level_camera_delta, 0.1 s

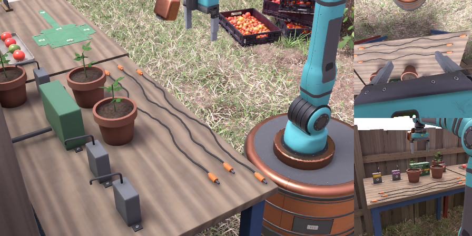R 59 530 1246, 0 100 0, 61 0 -79, 110. Camera 1661, -1 57 82, 100 2 0

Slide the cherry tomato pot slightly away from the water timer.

R457520522495501506500
